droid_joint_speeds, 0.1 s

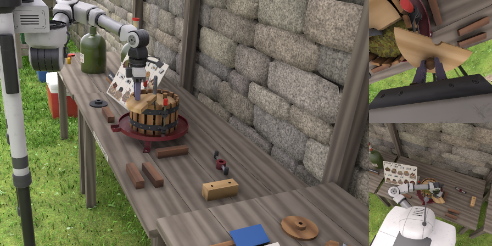R joints -74 107 89 136 78 79 -51, 571 25 247, 1 0 -100, -19 -98 0, 21. Torso joints 668. Base. Camera 61 -1405 794, 42 82 -40, 90 -42 7

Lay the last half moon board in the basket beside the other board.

[-0.34, 0.10, 0.13, -0.34, -0.08, -0.10, -0.66, 1.00, -0.004, 0.000, 0.000, 0.00]
